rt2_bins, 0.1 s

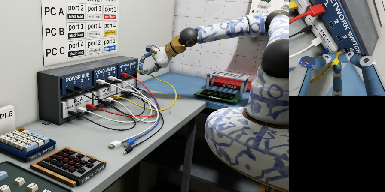R 617 -178 121, 76 7 -65, 38 -85 36, 10, tips 0 -13 146, 11 6 142, -12 8 146. Base. Camera -35 862 383, 50 -82 -29, -84 -54 6

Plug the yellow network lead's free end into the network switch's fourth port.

0 129 127 128 127 131 128 255 128 128 128 128 128 128 128 128 128 128 128 128
